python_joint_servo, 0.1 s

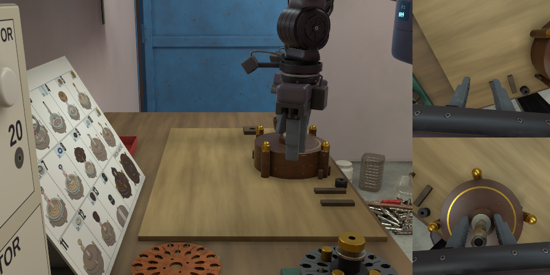R joints 104 21 -114 123 -58 -11 -36, 371 -1 935, 18 18 -97, 70 -71 -1, 43. L joints 118 49 -127 123 -68 7 -46, 399 208 962, 0 0 -100, -43 -90 0, 38. Torso joints 762. Base. Camera 552 954 1214, 0 -96 -29, -100 0 0
right.servo_j([1.818, 0.362, -1.997, 2.140, -1.008, -0.195, -0.628])
right.gripper.move(0.043)
left.servo_j([2.057, 0.849, -2.209, 2.138, -1.183, 0.127, -0.803])
left.gripper.move(0.038)
torso.move(0.762)
base.move(0.000, 0.000, 0.000)

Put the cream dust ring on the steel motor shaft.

right.servo_j([1.825, 0.363, -1.994, 2.144, -1.011, -0.189, -0.624])
left.servo_j([2.058, 0.850, -2.209, 2.139, -1.183, 0.127, -0.803])
